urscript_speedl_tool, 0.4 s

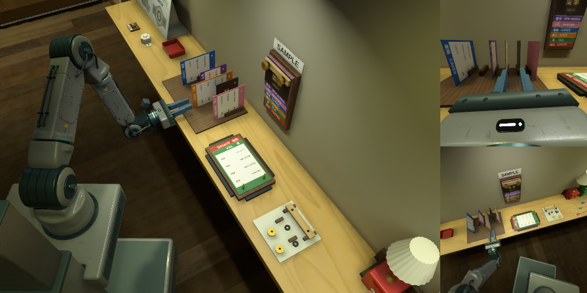R -136 927 924, 90 -9 42, 42 -9 -90, 26. Base. Camera 984, -1 79 61, 100 1 0

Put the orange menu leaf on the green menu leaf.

speedl(in_tool([0.005, -0.033, -0.005, 0.08, 0.16, 0.21]), a=5)
rq_move(194)
set_base([0.000, 0.000, 0.000])
